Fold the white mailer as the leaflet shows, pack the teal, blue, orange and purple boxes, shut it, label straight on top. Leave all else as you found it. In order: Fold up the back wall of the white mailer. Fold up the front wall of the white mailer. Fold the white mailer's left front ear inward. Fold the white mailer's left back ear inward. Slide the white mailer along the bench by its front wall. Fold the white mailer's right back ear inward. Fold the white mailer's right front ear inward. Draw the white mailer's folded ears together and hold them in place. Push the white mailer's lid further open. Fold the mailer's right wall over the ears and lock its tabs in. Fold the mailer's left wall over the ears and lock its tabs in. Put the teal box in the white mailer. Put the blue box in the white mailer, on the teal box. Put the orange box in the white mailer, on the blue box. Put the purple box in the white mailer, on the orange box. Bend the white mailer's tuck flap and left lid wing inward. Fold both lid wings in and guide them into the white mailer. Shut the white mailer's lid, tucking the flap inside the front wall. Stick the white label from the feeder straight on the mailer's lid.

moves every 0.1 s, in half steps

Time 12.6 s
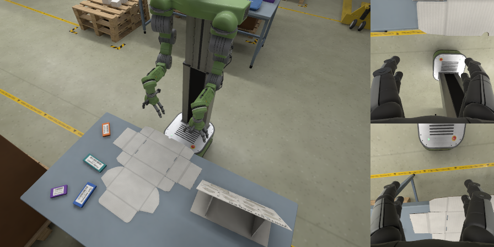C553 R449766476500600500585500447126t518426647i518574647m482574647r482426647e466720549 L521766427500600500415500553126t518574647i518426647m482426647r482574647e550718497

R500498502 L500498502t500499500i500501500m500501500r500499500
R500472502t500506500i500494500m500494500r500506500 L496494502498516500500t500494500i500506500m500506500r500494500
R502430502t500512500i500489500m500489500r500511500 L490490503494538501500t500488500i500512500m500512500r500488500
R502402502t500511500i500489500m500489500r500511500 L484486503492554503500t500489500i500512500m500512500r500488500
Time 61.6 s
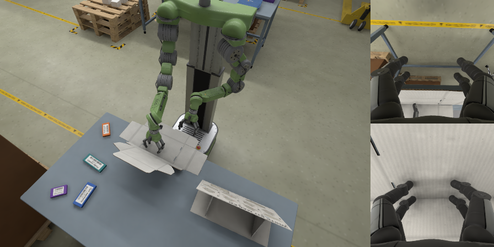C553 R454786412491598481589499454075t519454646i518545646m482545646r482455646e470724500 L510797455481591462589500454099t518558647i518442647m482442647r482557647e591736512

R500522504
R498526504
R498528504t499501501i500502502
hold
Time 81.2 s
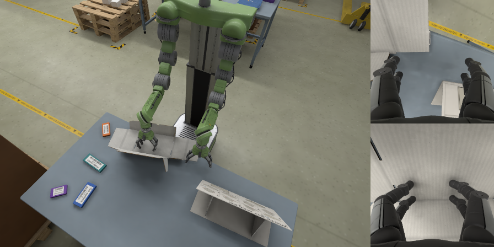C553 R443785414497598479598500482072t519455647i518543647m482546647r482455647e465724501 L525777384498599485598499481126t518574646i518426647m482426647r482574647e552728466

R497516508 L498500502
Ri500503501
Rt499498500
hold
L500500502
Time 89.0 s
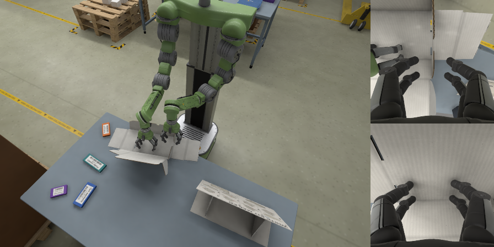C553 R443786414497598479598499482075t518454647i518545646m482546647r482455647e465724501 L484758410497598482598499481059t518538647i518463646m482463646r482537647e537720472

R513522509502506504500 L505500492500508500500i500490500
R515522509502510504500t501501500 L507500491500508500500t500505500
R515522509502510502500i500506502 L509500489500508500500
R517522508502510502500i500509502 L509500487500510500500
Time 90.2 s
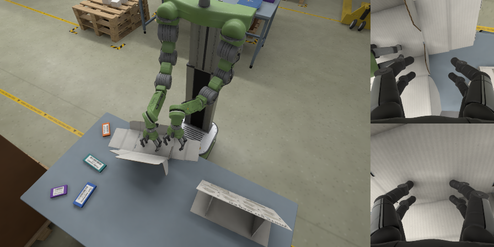C553 R449785414493598481593499462074t519455647i518544647m482546647r482455647e468724502 L489758402494598483592499460074t518545647i518455646m482455646r482545647e539722468

R518522506502510504500i500523499 L509500487500508500500
R518522506502510504500i500520498 L509500487500508500500
R518522506502510504500t500501500 L509502487500508500500
R518522506502510504500i500512499 L509502489500508500500
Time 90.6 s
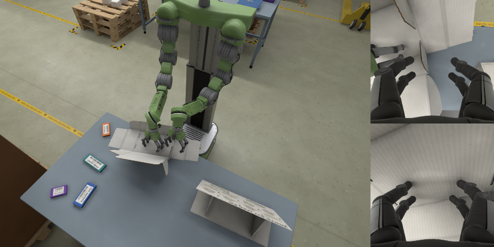C553 R452786414491598481590500456091t518452646i518558646m482546647r482455647e469724502 L490758399493598484589499455074t518545647i518455646m482455646r482545647e539722467

Rt500503500i500505500 L507500493
R509520507502504502500t500504500i500501501 L502498496500502502500
Rt500505500i500499501 L502498498500502500500
R507520507502502502500i500497501 L502500500
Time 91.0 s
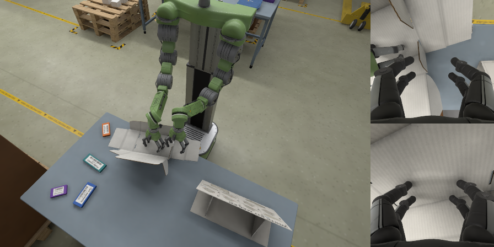C553 R452786414491598481589500454089t518452646i518557646m482546647r482455647e470724502 L491758398493598484588499453074t518545647i518455646m482455646r482545647e539722466

Rt501506500i500495501
Ri500493501
Ri500492502
Rt501507501i500490502
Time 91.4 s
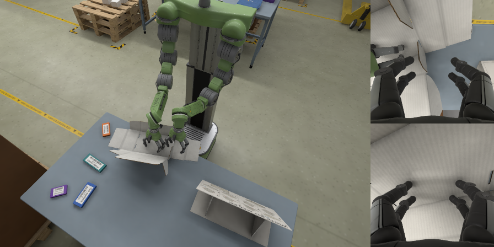C553 R453786414491598481589500454086t519453646i518555646m482546647r482455647e470724502 L491758398493598484588499453074t518545647i518455646m482455646r482545647e539722466

Ri500489502
Ri500487502 L502498502
Rt500507500i500486501
Ri500484501
Ri500483501
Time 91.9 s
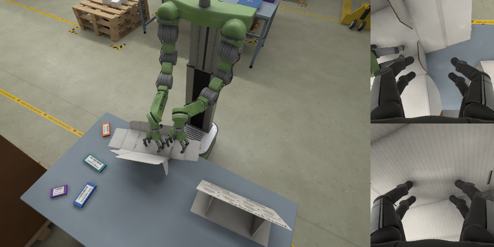C553 R453786414490598481589500454085t519453647i518554646m482546647r482455647e470724502 L491758398493598484588499453074t518545647i518455646m482455646r482545647e540722466

Rt500507500i500481501
R499516510i500480501 L492500523496512498500t500494500i500506500m500506500r500494500
R499508510502498502500i500479500 L480500562493532491500t500489500i500511500m500512500r500489500
R495496512502494502500t500497500i500487501m500507500r500493500 L472500592489548487500t500488500i500512500m500512500r500488500
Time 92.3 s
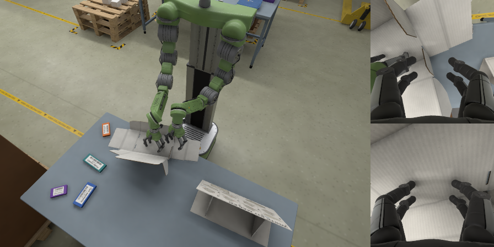C553 R454785414491598482589500454068t519459647i518543647m482546647r482454647e470724502 L489758407494598482579494440060t518538647i518462646m482462646r482538647e540724470

R489484511502490502500t500486501i500498502m500513500r500487500 L469500602487552485500t500488500i500512500m500512500r500488500
R485468509502482502500t500479500i500515502m500517500r500483500 L471500604487552485500t500488500i500512500m500512500r500488500
R483458511504474502500t500479500i500527500m500518500r500482500 L473500602489554485500t500488500i500512500m500512500r500488500
R479452514504470500500t500479499i500529499m500517500r500483500 L471502600489554485500t500495499i500507499m500507499r500493499
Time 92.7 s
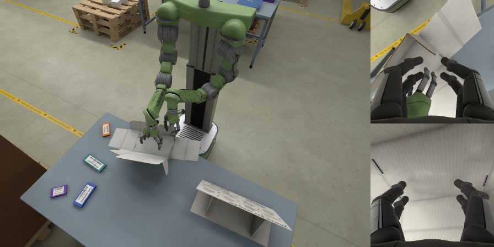C553 R450779417493598483595501469107t519436647i518559649m482566647r482435647e469723503 L482758428496596474548479415032t518523647i518476646m482476646r482525647e543728483

R471444513504472500500t500487500i500520498 L472504594489552483500t500485495i500522493m500521493r500478493
R462442519502480500500t500494499i500510498 L470506586489552483500t500499500i500503500m500502500r500497500
R453442528502490500500m500501500r500499500 L467508573489552485500t500490497i500513496m500513496r500487496
R444450539502502500500 L469508557491550487500t500505502i500492503m500493503r500508503
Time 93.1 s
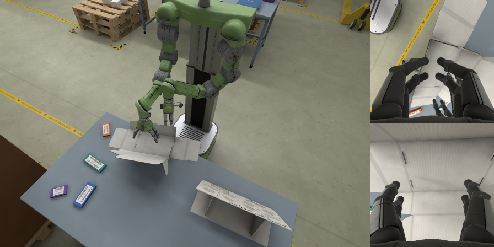C553 R441766421495598483598502481126t519427647i518573647m482574647r482426647e466720505 L476759445496594467509467406012t518515644i518487644m482487644r482513644e544731491

R435460548502512500500 L472508544491546487500
R433478556502520498500 L477508530493536489500m500492503
R430492564504524498500 L484506521495526493500t500503501
R427500570504528500500 L491504513496516498500
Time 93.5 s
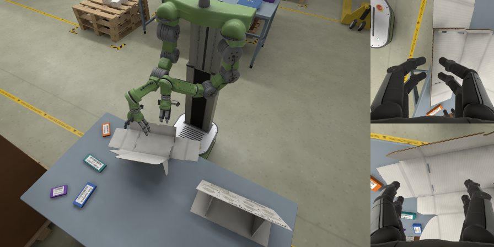C553 R426762434494599485594501466126t519426646i518574647m482574647r482426647e462719510 L471760451493593463484463409025t518521646i518479646m482480646r482521646e543732493

R427502572502528500500e485514531 Le500500502
R445502555502522500500
R475500528502512500500
hold
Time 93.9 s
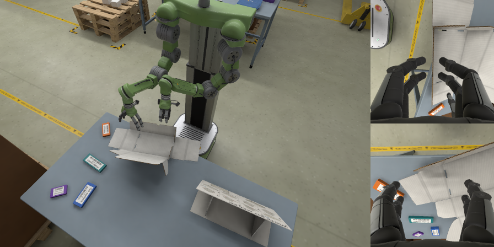C553 R416763444492599487589501454126t519426646i518574647m482574647r482426647e459721516 L470761451493593463483462409026t518521646i518479646m482480646r482521646e544732493

hold
R502500498 L502498500
hold
hold
hold
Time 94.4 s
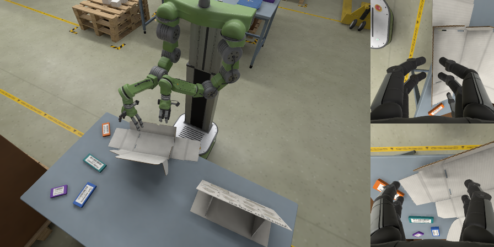C553 R416763444492599487589501454126t519426646i518574647m482574647r482426647e459721515 L470761451493593463483462409026t518521646i518479646m482480646r482521646e543732493

R504498502
R504496504
hold
R502496502
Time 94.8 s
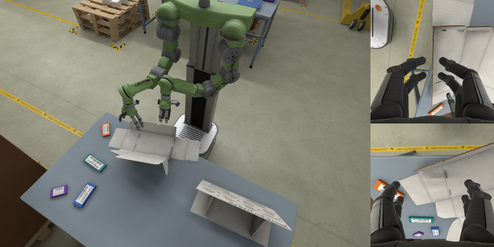C553 R416762444492599487589501454126t519426646i518574647m482574647r482426647e459721516 L470761451493593463483462409026t518521646i518479646m482480646r482521646e543732493

hold
hold
L501522492502500500500
L500542482
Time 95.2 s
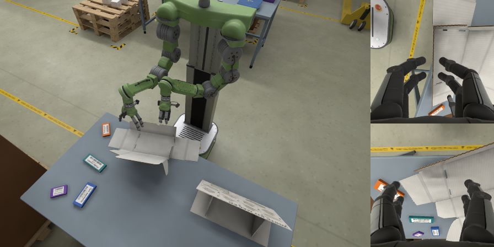C553 R416762444492599487589501454126t519426646i518574647m482574647r482426647e459721516 L470762451493593464483463409026t518521646i518479646m482480646r482521646e544733493

L500548480
L499544484500500500500
L501538486
L501532488
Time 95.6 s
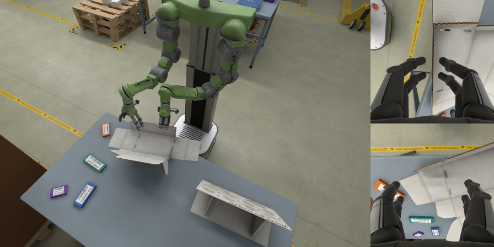C553 R416762444492599487589501454126t519426646i518574647m482574647r482426647e459721516 L470773446494593464483464408026t518521646i518479646m482480646r482521646e544735492

L501518494
hold
hold
L502500500t500498500i500502500m500502500r500498500
Lt500496500i500504500m500504500r500496500
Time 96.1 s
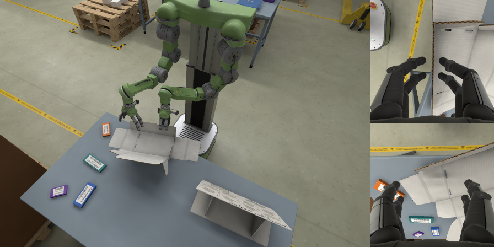C553 R416762444492599487589501454126t519426646i518574647m482574647r482426647e459721516 L470775445493593464483464408024t518520646i518480646m482480646r482520646e545736492

Lt500496500
L502498502t500496500i500504500m500504500r500496500
Lt500496500i500504500m500504500r500496500
Lt500496500i500504500m500504500r500496500
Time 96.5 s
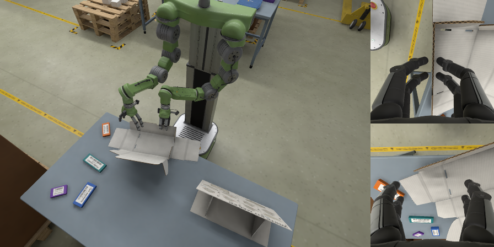C553 R416762444492599487589501454126t519426646i518574647m482574647r482426647e459721516 L470775445493593464483463408014t518515646i518485646m482485646r482515646e545736492

Lt500496500i500504500m500504500r500496500
Lt500496500i500504500m500504500r500496500
Lt500496500i500504500m500504500r500496500
Lt500496500i500504500m500505500r500496500
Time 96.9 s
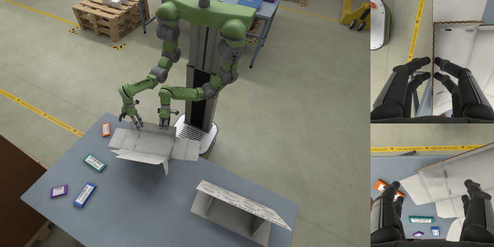C553 R416762444492599487589501454126t519426646i518574647m482574647r482426647e459721516 L470775445493593464483463409005t518510646i518489646m482489646r482511646e545736492

Lt500496500i500504500m500505500r500496500
Lt500496500i500504500m500505500r500496500
Lt500501500i500504500m500502500r500495500
Lt500495498i500507497m500508497r500493497
Lt500485492i500521489m500522488r500479489
Lt500475485i500533478m500534477r500467477
Lt500474483i500535475m500536473r500464474
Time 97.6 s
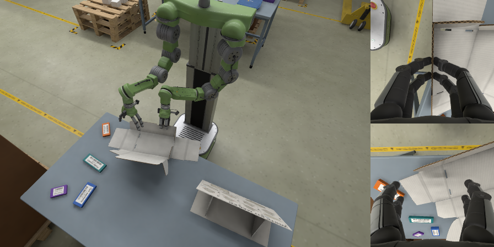C553 R416762444492599487589501454126t519426646i518574647m482574647r482426647e459721516 L470775445493593464483463408000t518507646i518493646m482494646r482507646e545736492

L504498500500502500500t500475484m500536474r500465475
L510498497500504500500i500534476m500535475
L519498492500508500500t500476485
L523498490500510500500
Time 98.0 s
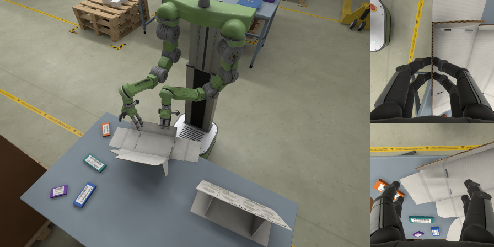C553 R416762444492599487589501454126t519426646i518574647m482574647r482426647e459721516 L471775444492593464480464409000t518506645i518494645m482494646r482507646e546736492

L523500490500510500500
L523500490500510500500
L523498492500510500500
L523498492500510500500
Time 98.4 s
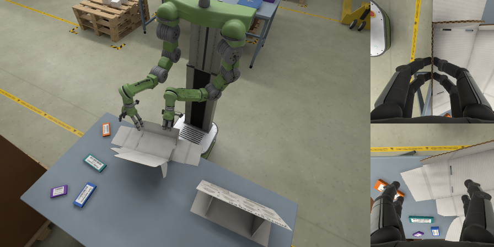C553 R416762444492599487589501454126t519426646i518574647m482574647r482426647e459721516 L475775442490593465474464411000t518506645i518494645m482494646r482507646e551737493

L525500490500510500500
L523500490500510500500
L523498490500510500500
L523498490500510500500
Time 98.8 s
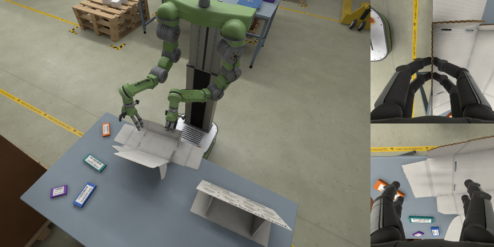C553 R416762444492599487589501454126t519426646i518574647m482574647r482426647e459721516 L480775440487593466467464413000t518506645i518494645m482494646r482507646e555738494

L523500490500510500500
L523500490500510502500
L523498490500510502500
L523500492498510500500
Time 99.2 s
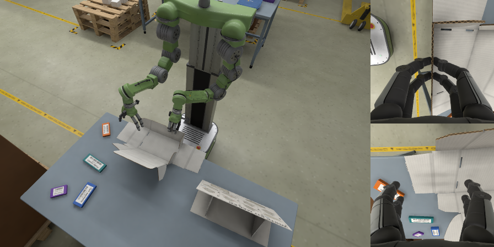C553 R416762444492599487589501454126t519426646i518574647m482574647r482426647e459721516 L485775437484593468459464416000t518506645i518494645m482494646r482506646e559739496

L521500492498508500500
L514500495500504500500
hold
hold
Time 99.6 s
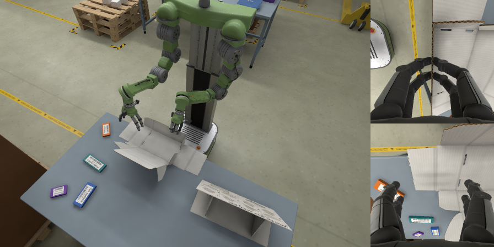C553 R416762444492599487589501454126t519426646i518574647m482574647r482426647e459721516 L488775436483593468456464418000t518506645i518494645m482494646r482506645e561739496

hold
Lt500487494i500519490m500520490r500481490
Lt500501500i500501500m500501500r500499500
Li500499500m500499500r500501500
Lt500501500i500499500m500499500r500501500
Lt500501499i500499499m500499499r500501499
Lt500502499i500498499m500498499r500502499
Lt500510500i500491500m500490500r500509500
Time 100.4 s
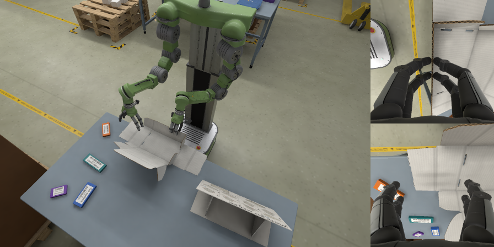C553 R416762444492599487589501454126t519426646i518574647m482574647r482426647e459721516 L488775436483593468456464418003t518509645i518491646m482491646r482510646e561739496

Lt500512501i500488501m500487501r500512501
Lt500509501i500490501m500490501r500510501
hold
Lt500501500
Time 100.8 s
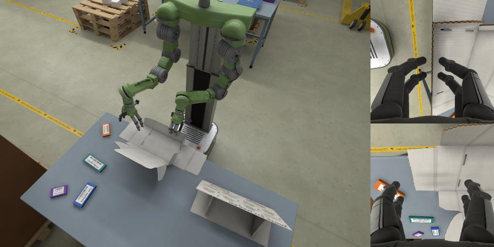C553 R416762444492599487589501454126t519426646i518574647m482574647r482426647e459721516 L488775436483593468456464418024t518520646i518480646m482480647r482520647e561739496

hold
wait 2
L502496502
L502492502
L503482506
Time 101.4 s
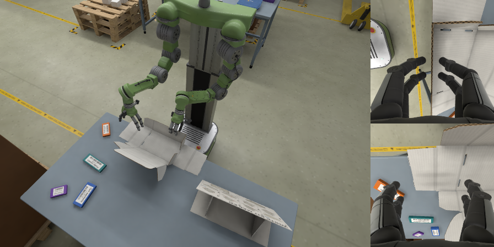C553 R416762444492599487589501454126t519426646i518574647m482574647r482426647e459721516 L488774436483593468456464418026t518521646i518479646m482479647r482521647e560739496

L507470513
L507460513502496500500t500506500i500494500m500494500r500505500
L503458506504490502500t500512500i500489500m500488500r500511500
L496462496506480505500t500516500i500484500m500484500r500516500
